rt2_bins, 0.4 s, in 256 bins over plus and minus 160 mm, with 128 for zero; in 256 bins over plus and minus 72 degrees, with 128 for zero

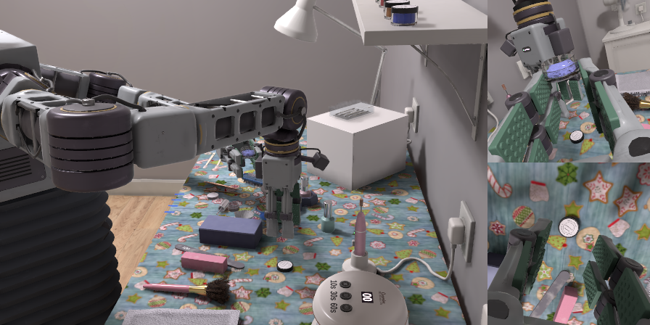R 428 -511 105, 1 0 -100, -80 -60 0, 46. L 445 -370 182, -36 -93 1, -93 36 0, 31. Camera -181 -1296 637, 51 77 -38, 82 -57 -5

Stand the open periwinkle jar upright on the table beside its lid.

0 129 132 198 127 128 128 151 128 128 128 128 128 128 211
